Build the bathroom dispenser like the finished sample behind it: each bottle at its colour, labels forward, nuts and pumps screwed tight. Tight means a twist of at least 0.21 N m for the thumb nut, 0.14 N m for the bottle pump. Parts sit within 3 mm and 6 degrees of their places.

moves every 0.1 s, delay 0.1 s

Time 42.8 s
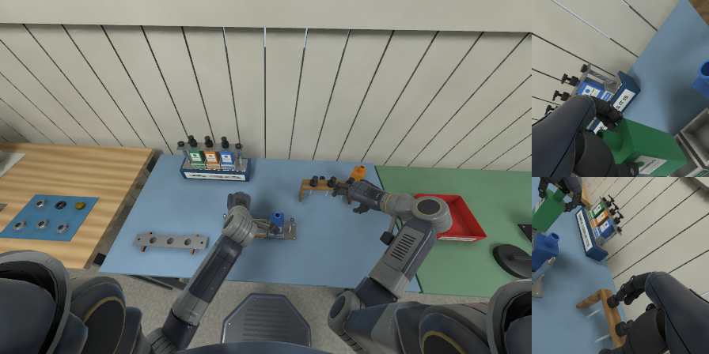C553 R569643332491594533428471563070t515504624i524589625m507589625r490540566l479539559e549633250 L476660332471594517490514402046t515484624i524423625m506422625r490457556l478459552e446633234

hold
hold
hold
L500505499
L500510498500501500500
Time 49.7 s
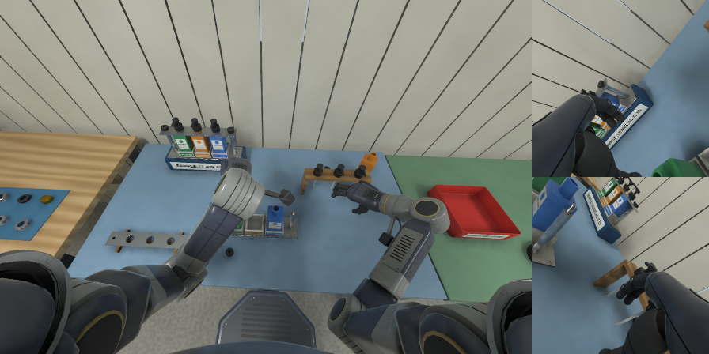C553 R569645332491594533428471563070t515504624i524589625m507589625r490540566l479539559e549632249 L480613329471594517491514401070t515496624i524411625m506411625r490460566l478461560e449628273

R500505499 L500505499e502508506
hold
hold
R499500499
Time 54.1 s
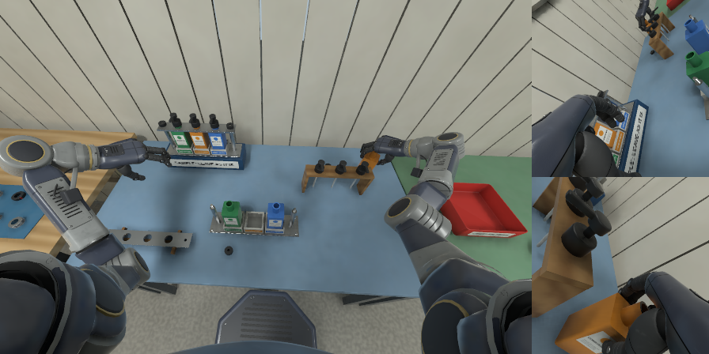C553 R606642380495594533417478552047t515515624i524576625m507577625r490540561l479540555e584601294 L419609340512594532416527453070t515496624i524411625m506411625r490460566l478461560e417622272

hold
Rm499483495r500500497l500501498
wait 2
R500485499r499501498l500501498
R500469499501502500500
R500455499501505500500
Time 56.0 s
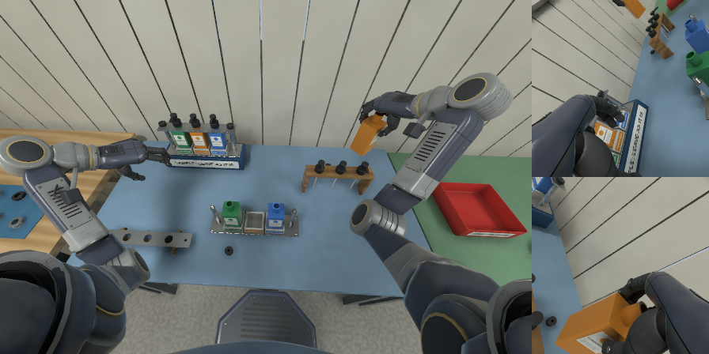C553 R579592366508594532441478578047t515515624i524576625m506577625r490543556l478541551e564608295 L419609340512594531416527453070t515496624i524411625m506411625r490460566l478461560e417622272

R452500475499508500500
R452500475500508500500
R452500475500508500500
R452500475499507500500
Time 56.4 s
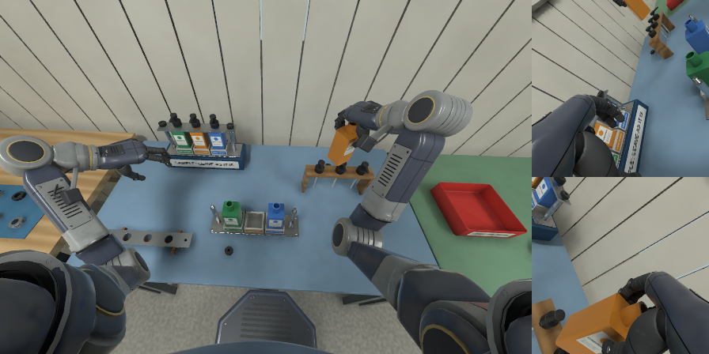C553 R555592354513594531453479586047t515515624i524576625m506577625r490543556l478541551e551618286 L419609340512594531416527453070t515496624i524411625m506411625r490460566l478461560e417622272

R453499475499507500500
R453500475499508500500
R453500475499508500500e476503490
R453499474499508500500e475501492
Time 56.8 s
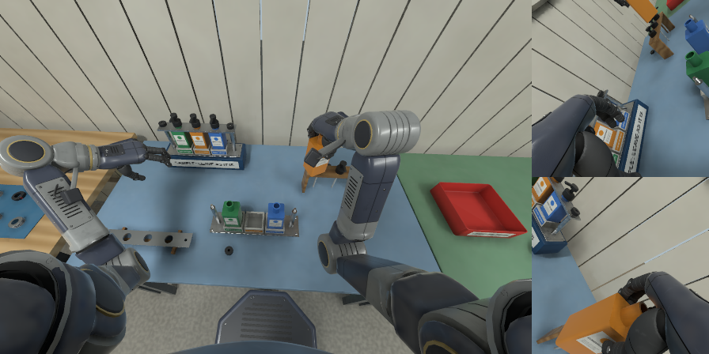C553 R533592343517595528464480591047t515515624i524576625m506577625r490543556l478541551e541620282 L419609340512594531416527453070t515496624i524411625m506411625r490460566l478461560e418622272

R452499474500508500500
R453499475500508500500
R454501476499508500500e471496492
R454505476499509501500e466498482
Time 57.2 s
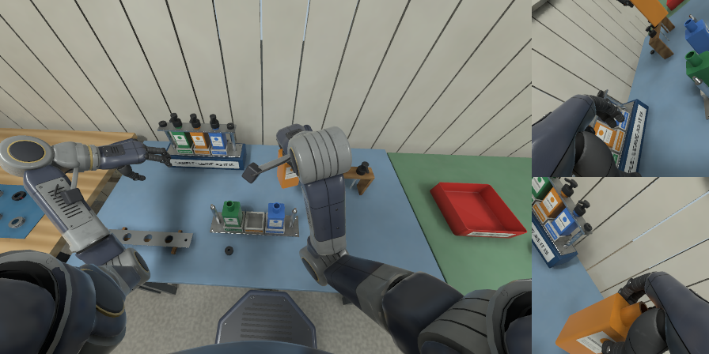C553 R515592334520595526474480594047t515515624i524576625m506577625r490543556l478541551e534619280 L419610340512594531416527453070t515496624i524411625m506411625r490460566l478461560e418622272

R455511476499509501500e468501473
R462523479500509500500e479507465
R470536483500509500500e491513462 L501499499
R483546490500509500500e507516468
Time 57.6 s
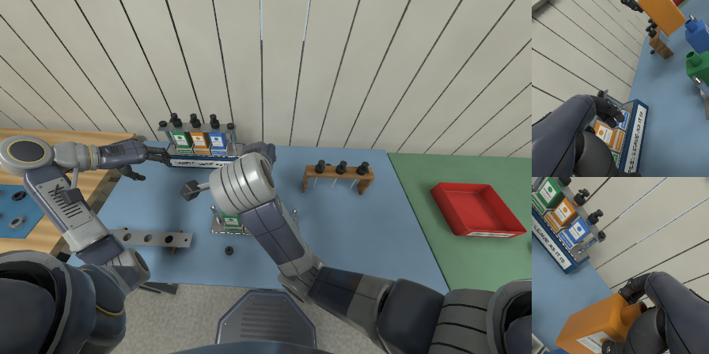C553 R495598324523595522488480597047t515515624i524576625m506577625r490543556l478541551e521620268 L419610340513594531416527453070t515496624i524411625m506411625r490460566l478461560e418622272

R494550496500508500500
R500547499500506500500
R501541500500505500500
R500530499500503501500
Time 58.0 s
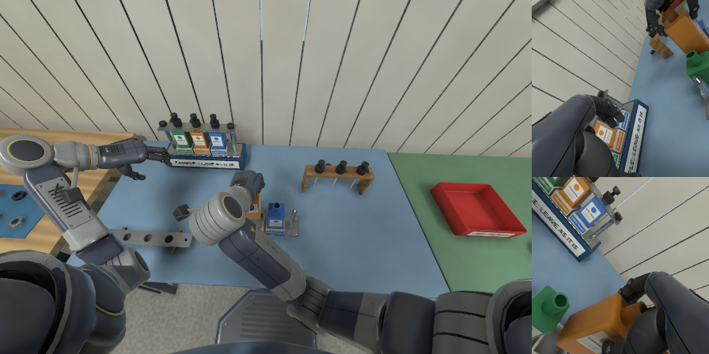C553 R490619322526595519500480598047t515515624i524576625m506577625r490543556l478541551e527627257 L419609341512594531416527453070t515496624i524411625m506411625r490460566l478461560e418622272

R500519499500502501500
R501508499
Rt504534491i497483496
R501499499
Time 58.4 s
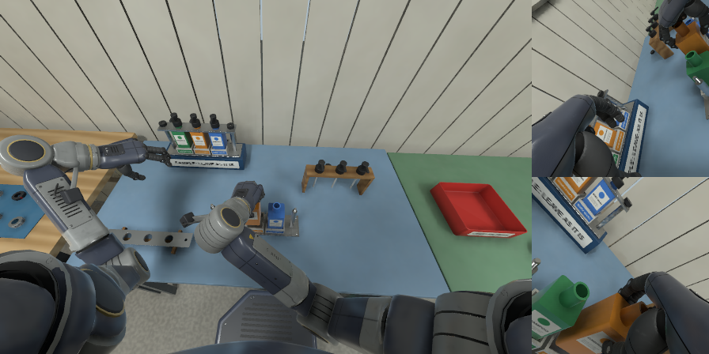C553 R490629322526595518504480598047t515515624i524576625m506577625r490543556l478541551e532629254 L419609340513594532416527453070t515496624i524411625m506411625r490460566l478461560e418622272

hold
R501500499
R503504498
R506508498
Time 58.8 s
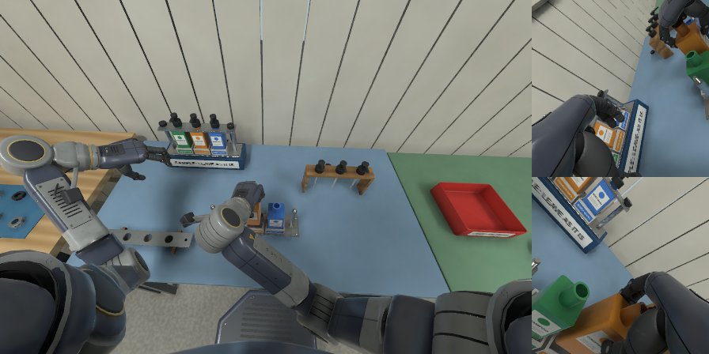C553 R490629322526595518504481598047t516514625i523576625m506577625r490543556l478541551e532629254 L419609340513594531416527453070t515496624i524411625m506411625r490460566l478461560e418622272

R505510499501500501500
R502510499
R501512499
R500513499t501534491m500484496
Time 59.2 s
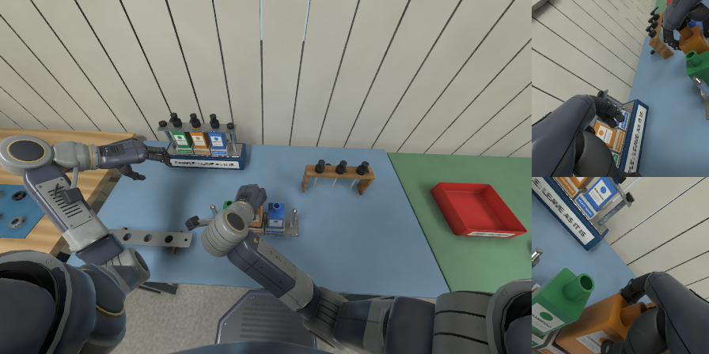C553 R492633322525595519504480598047t516514625i523576625m506577625r490543556l478541551e535631252 L419609340513594531416527453070t515496624i524411625m506411625r490460566l478461560e418622272

R501515499
R501515499
R501509499
hold
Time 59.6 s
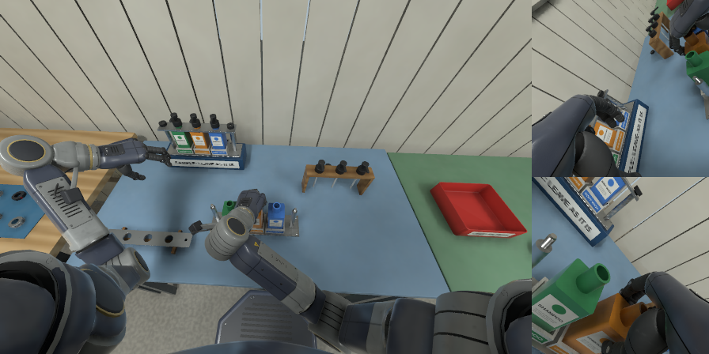C553 R492640322525595518504480598047t515514624i523576625m506577625r490543556l478541551e538632250 L419609341513594531416527453070t515496624i524411625m506411625r490460566l478461560e418622272

hold
R501500499t501526494i499488498m500488497 L497506491499495501500t500503500i500496500m500496500e501504489
Rt500509499i500496499m500496499 L493513483497490501500t500505500i500494500m500494500e503509478
Rt500499500i500501500m500501500 L490517478495486501500t500505500e505511472
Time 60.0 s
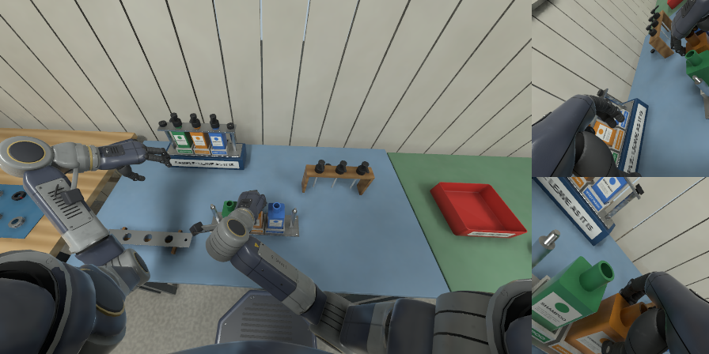C553 R491641322525595519504480598047t515514624i523576625m506577625r490543556l478541551e539632250 L418611339511594531417526450071t515497624i524410625m506410625r490460566l478461560e418623270

Rt500498500i500502500m500502500 L489520477494483501500e511512473
R500501499t500497500i500503500m500503500 L490521478494483500500
R500498499t500496500i500504500m500504500 L491520480494483500500
R498486497t500490500i500512500m500511500r500499502l500500503 L491519481493482500500
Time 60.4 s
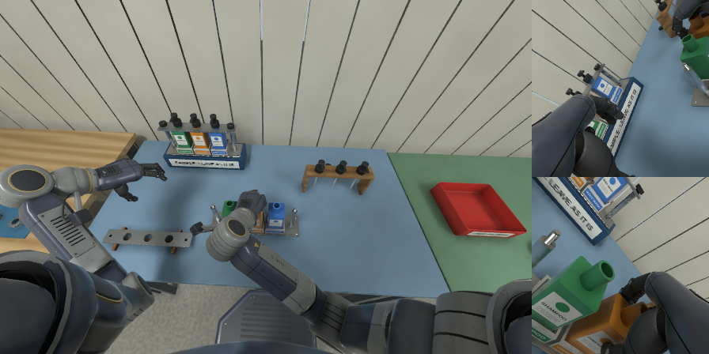C553 R491641322525595519504480598053t515512624i523579625m506579625r490543556l478541551e539632250 L413619330504597525431521430081t515501624i524405625m506405625r490460566l478461560e423628259

R496473495500499500500t500492500i500509500m500509500r500498506l500499503 L492519482493482499500
R500464494500498500500t500495500i501506500r500499504l501498506 L492519484494483499500
R510460495500496500500t500499500r500499503 L492520484494483500500
R527465501501492500500t500501500r500500502l500500503 L492522483494482500500
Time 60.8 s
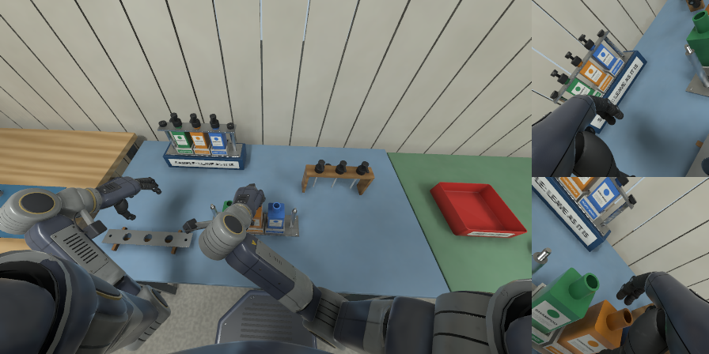C553 R490631320525595519502480598071t515503625i523589625m506589625r490541561l478540555e534630253 L408629322500599516453514413082t515502624i524405625m506405625r490460566l478461560e433632253

R542473505501489500500l500500502 L492524483494482499500
R549478507501487500500r500500502l500500502 L491528481494483498500
R548481507501485501500r500500502 L490531480494484499500
R545485507501483501500r500500502 L491529483495487499500
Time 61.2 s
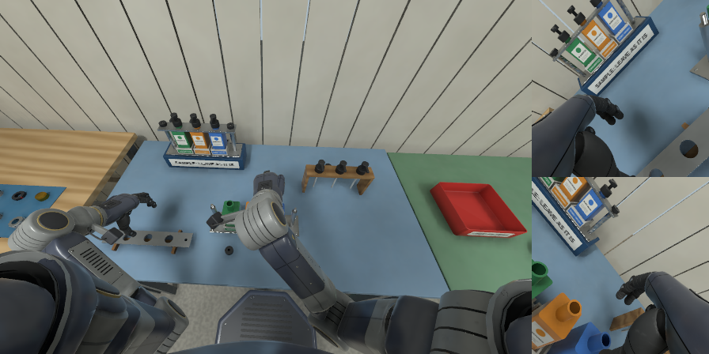C553 R506618322521595524487479597071t515504625i524589625m506589625r490541563l478539558e539632252 L404640314499600506479505402082t515502624i524405625m506405625r490460566l478461560e444634247

R543487506501483501500r500500502 L493523486497490499500
R542489505501483501500 L496513492
R540490505501482500500r500499501 L500504497499499500500
R538491506501482500500
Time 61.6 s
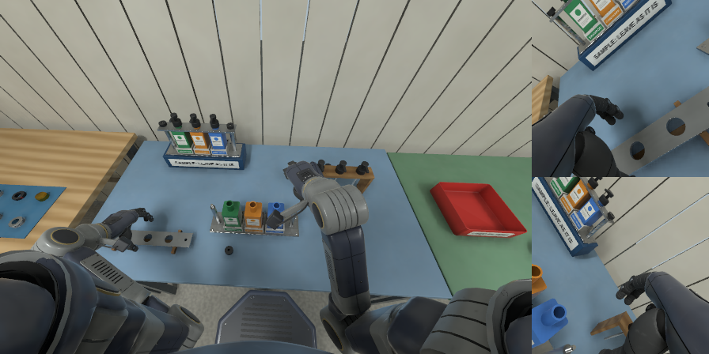C553 R527611326511595529460477589071t515504625i524589625m506589625r490541565l479539559e546633251 L401650308500600500494500400082t515502624i524405625m506405625r490460566l478461560e452634244

R538492506501482501500
R540494506501482501500e498494527
R542495506501482501500
R543498506501483501500 L500499499
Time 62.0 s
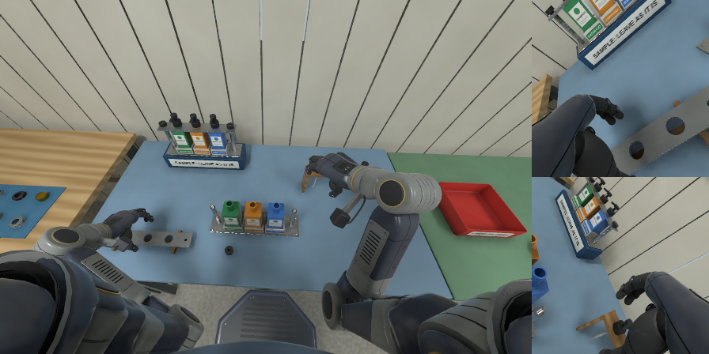C553 R544608329501595533437475574071t515504625i524589625m506589625r490540566l479539559e546630263 L401650308500600500494500400082t515502624i524405625m506405625r490460566l478461560e452634244

R543500507501484501500e518489532
R537501506501487501500e529493520
R530502504500491501500e533497507
R518502501500495500500e523499501
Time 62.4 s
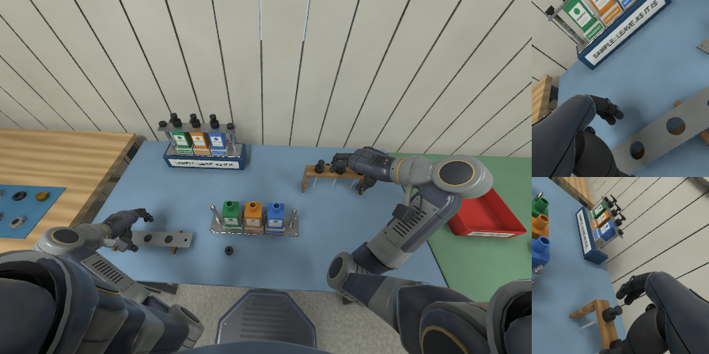C553 R559608332493594534424473559071t515504625i524589625m506589625r490540566l479539559e553627271 L401651308500600500494500400082t515502624i524405625m506405625r490460566l478461560e451634244

hold
R500500499
hold
Lt500497500i500503500m500503500
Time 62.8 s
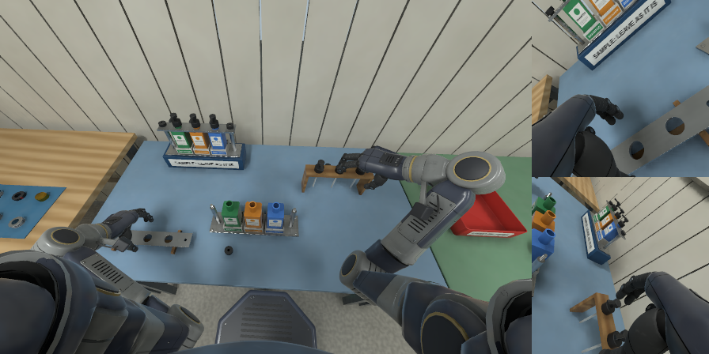C553 R564609332491594533421473556071t515504625i524589625m506589625r490540566l479539559e559627271 L400650308500600500494500400082t515502624i524405625m506405625r490460566l478461560e451634244

L500505500t500488500i500512500m500511500
L500511500t500487500i500513500m500512500
L500514499t500488500i500512500m500512500
L500515499t500489500i500512500m500512500
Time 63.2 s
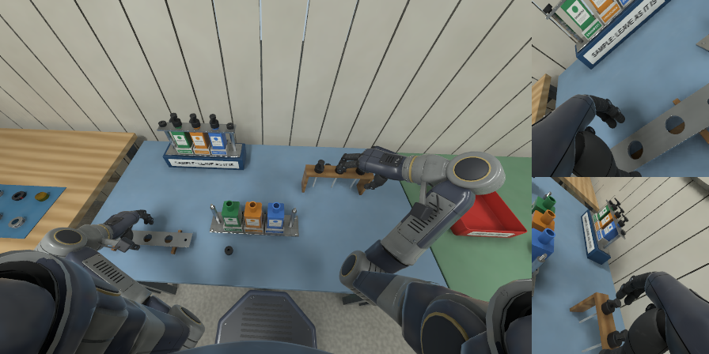C553 R564609332491594533422473556071t515504625i524589625m506589625r490540566l479539559e559627271 L400654308500600500494500400060t515491624i524417625m506415625r490460566l478461560e453634244

L500515499t500489500i500512500m500512500
L500513499t500490500i500505500m500505500
L500509499t500502500i500504500m500505500
Lt501494499m500502499l501500499
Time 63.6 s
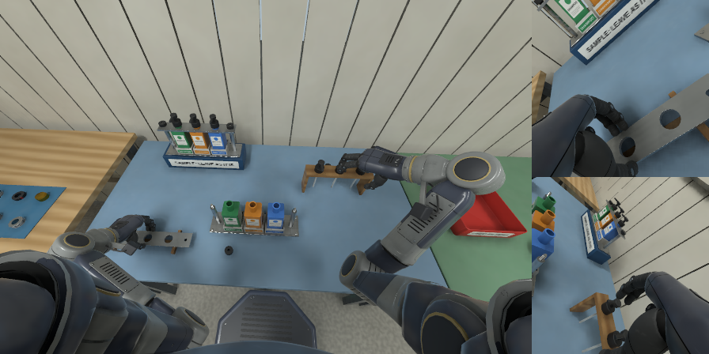C553 R564609332491594533422473556071t515504625i524589625m506589625r490540566l479539559e559627271 L400658309500600500494500400042t515483624i524426625m506426625r490460566l478461560e455633243

Lt501492499i499505499m500504499r500500498l501499498
Lt501488499i499505499
Lt501487498i499505499m500504499r500500497l500500498
Lt501486498i500506499l500500498
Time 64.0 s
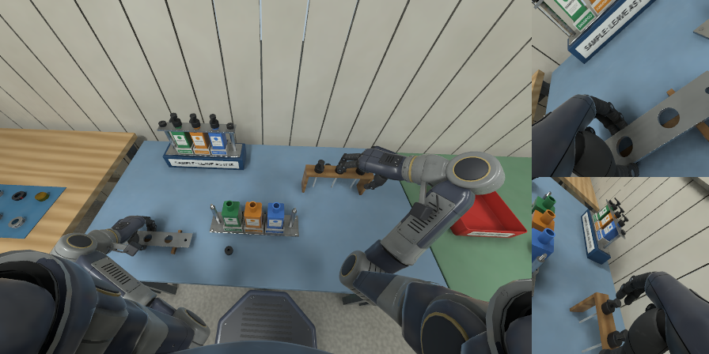C553 R564609332491594533422473556071t515504625i524589625m506589625r490540566l479539559e559627271 L400660308500600500494500400044t515485624i524426625m506426625r490460564l479460558e455633243

Lt501485498m500505499r500499498
Lt501485498i499507499m500506499r500499498l500499498
Lt501484498i499508499
Lt501482497m499507498r500499498
Lt501481497i499509498m499508498l500500499
hold
L500499499t502479496i499510498r500500499
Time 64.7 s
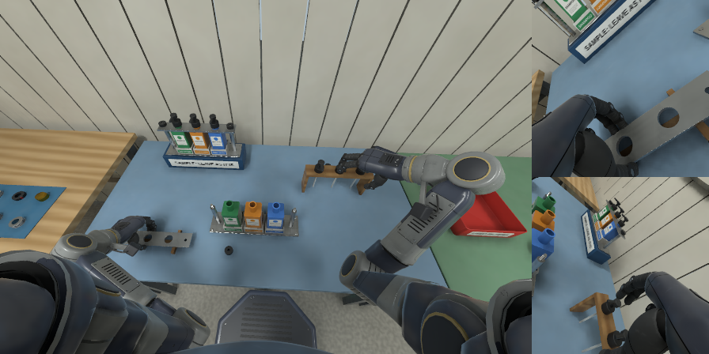C553 R564609332491594533422473556071t515504625i524589625m506589625r490540566l479539559e559627271 L400660308500600500494500400043t515484624i524426625m506426625r490458560l478460555e455633243

L500489499t502478496i499511498m500509498l501500499
L500474499t502477495r500500499
L500459499t502476495i499512498m500510497
L500450499t502475495i499513498m500511497r500499499l500499499
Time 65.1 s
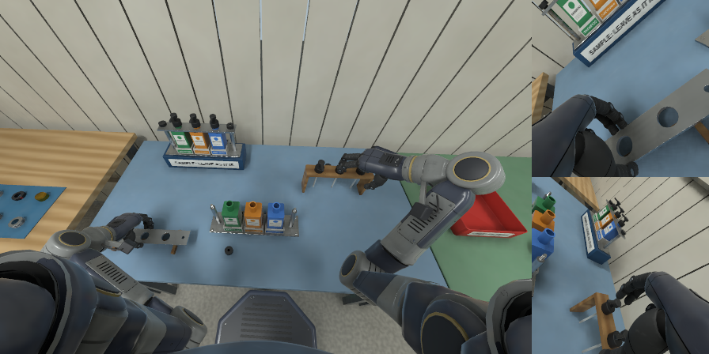C553 R564609332492594533422473556071t515504625i524589625m506589625r490540566l479539559e559627271 L400650308500600500494500400042t515483624i524426625m506426625r490458559l479460554e451634244

L503447501t502474494i499514497m500512496
L507447503
L518454507t503472493i498515496m499513496r500500499l500500499
L530464513t503471493e478497509
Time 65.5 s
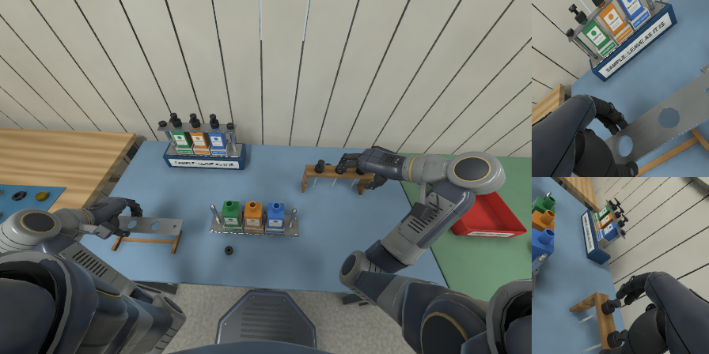C553 R564609332492594533422473556071t515504625i524589625m506589625r490540566l479539559e559627271 L403630309499600500494500400042t514484624i524426625m507426625r490458558l478459553e440633249

L540477517t503469492m499514496r499500499
L546488519
L549495520t504467491i498516496m500515495r500499499l500499499
L549498518
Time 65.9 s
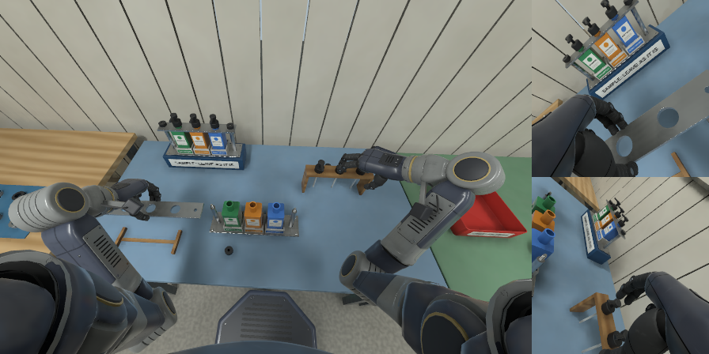C553 R564609332492594533422473556071t515504625i524589625m506589625r490540566l479539559e559627271 L421622317499600499494499400042t514483624i524426625m506426625r490458558l478459552e435632252

L550499515
L551499512
L551499508
L552499505
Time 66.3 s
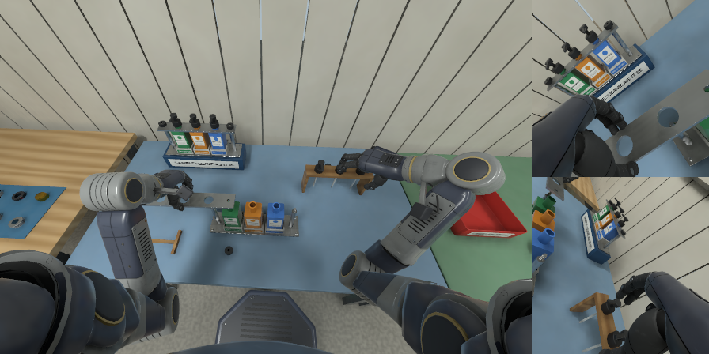C553 R564609332492594533422473556071t515504625i524589625m506589625r490540566l479539559e559627271 L446622324499600499494499400042t515483624i523426625m507426625r490457557l478458551e438633255

L552499503
L552500501
L552501498e498496520
L552502496e500495523
